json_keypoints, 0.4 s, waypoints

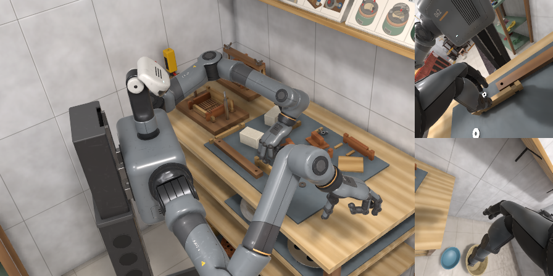R 463 -444 285, 1 -1 -100, 98 -20 1, 96, tips 17 -13 122, 29 106 123, 6 107 125, -13 40 67. L 451 41 102, -2 0 -100, 95 32 -2, 25, tips 17 -26 124, 25 -68 124, 6 -68 124, -13 -40 67. Base. Camera -13 -1152 1163, 16 78 -60, 95 -29 -12
{"right": {"points": [462.0, -443.5, 405.1, 406.0, -432.7, 284.6, 519.7, -455.9, 285.6], "thumb": [16.8, -12.9, 121.8], "index": [29.1, 106.0, 123.5], "middle": [5.6, 107.0, 124.6], "ring": [-13.1, 40.1, 67.0]}, "left": {"points": [453.6, 41.2, 221.6, 472.6, 48.7, 101.2, 430.1, 34.2, 102.0], "thumb": [17.0, -26.3, 123.7], "index": [25.4, -67.7, 124.3], "middle": [5.6, -67.6, 124.3], "ring": [-13.1, -40.1, 66.6]}, "base": [0.0, 0.0, 0.000]}

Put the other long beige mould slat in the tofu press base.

{"right": {"points": [461.9, -442.7, 405.4, 405.9, -432.0, 284.9, 519.6, -455.2, 285.9], "thumb": [16.8, -12.7, 121.9], "ring": [-12.9, 40.1, 66.9]}, "left": {"points": [449.6, 40.1, 165.4, 470.5, 45.9, 45.3, 428.1, 32.0, 45.6], "thumb": [17.1, -26.5, 122.9], "index": [25.1, -67.8, 124.3], "ring": [-13.1, -40.1, 66.7]}}
